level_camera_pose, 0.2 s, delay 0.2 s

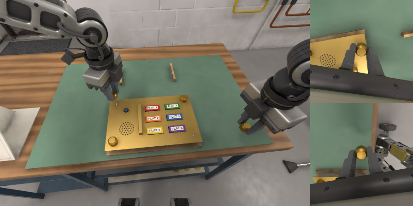R 250 353 187, 0 100 0, 30 0 -95, 24. L -136 357 304, -1 100 0, 31 0 95, 24. Base. Head 0 53. Camera 449, 0 80 60, 100 0 0
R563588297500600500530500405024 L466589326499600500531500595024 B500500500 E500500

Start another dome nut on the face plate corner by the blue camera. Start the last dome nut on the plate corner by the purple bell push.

R552588296500600500587500450001 L467592323499600500521500598001
